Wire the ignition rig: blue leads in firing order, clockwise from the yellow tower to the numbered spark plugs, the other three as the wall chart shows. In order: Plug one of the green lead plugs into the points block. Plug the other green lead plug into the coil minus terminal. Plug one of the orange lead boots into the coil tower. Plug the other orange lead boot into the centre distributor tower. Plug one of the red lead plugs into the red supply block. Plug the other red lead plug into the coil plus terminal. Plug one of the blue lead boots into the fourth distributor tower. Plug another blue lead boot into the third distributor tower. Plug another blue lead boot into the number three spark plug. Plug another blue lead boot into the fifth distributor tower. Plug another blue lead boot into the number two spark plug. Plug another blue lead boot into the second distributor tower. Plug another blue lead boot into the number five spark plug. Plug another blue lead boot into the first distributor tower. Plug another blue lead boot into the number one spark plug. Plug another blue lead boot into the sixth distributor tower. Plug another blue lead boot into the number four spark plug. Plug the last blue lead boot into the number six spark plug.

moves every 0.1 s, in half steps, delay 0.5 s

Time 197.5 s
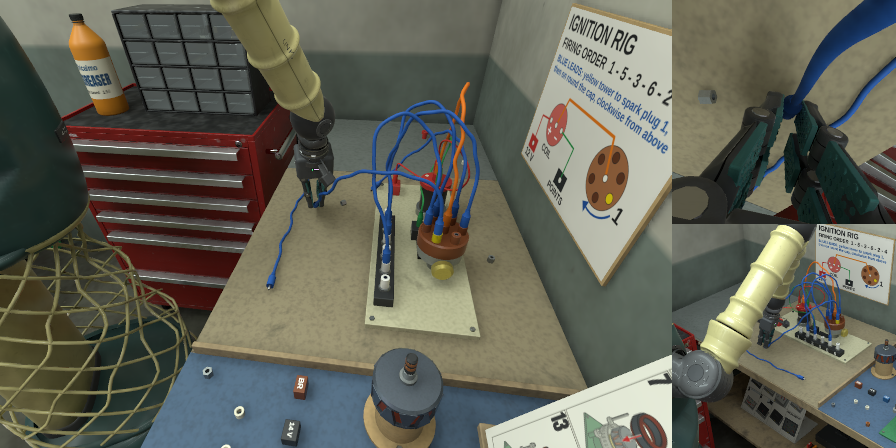C537 R484612431496596527402501481014e443462357

R523476497466484486500e456486603
R530476496466484486500
R535478493466484486500
R547478490466484483500
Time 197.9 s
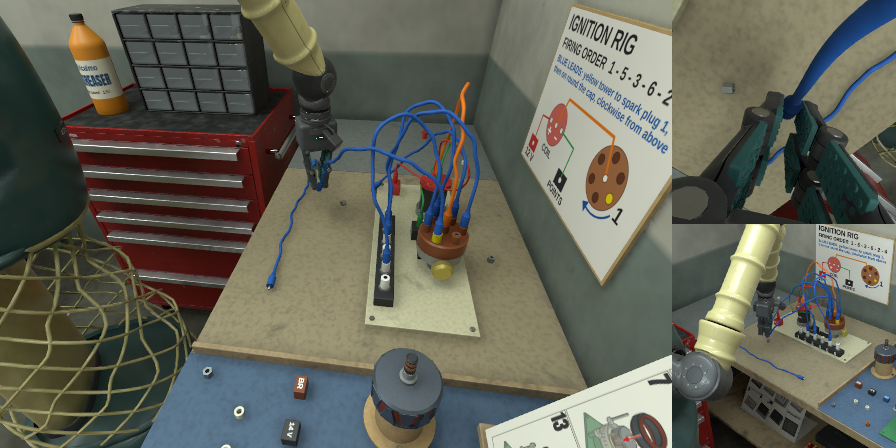C537 R487600431499600505405501469014e432450375

R559478486467484482500
R575474479472480483500e485518564
R588470466477474486500e500514528
R589480453486472489500e511512506
